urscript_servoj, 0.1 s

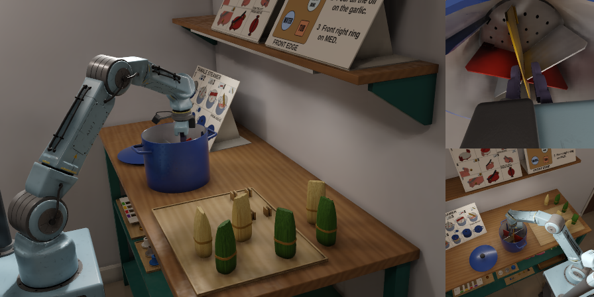R joints -28 37 10 80 -27 75 38, 541 325 133, -1 1 -100, -35 -94 0, 18. Torso joints 481. Camera 129 -1221 706, 31 88 -35, 93 -35 -5
servoj([-0.4897, 0.6466, 0.1689, 1.3889, -0.4701, 1.3176, 0.6589])
rq_move(191)
set_torso([0.481])

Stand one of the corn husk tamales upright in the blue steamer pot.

servoj([-0.4506, 0.5818, 0.1701, 1.3719, -0.4938, 1.4193, 0.5567])
